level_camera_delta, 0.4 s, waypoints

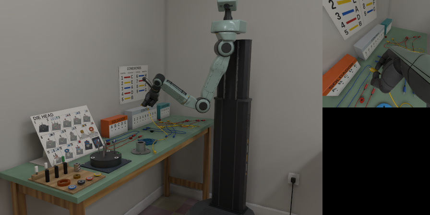R -128 367 2097, -58 82 -1, 28 21 94, 1, tips 23 41 128, 25 67 131, 8 54 75, -14 52 67. Base. Camera 586, 0 18 98, 100 0 0

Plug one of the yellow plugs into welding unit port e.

R445626541477514480499t501509496i502492495m500500500r500500500 B500500500
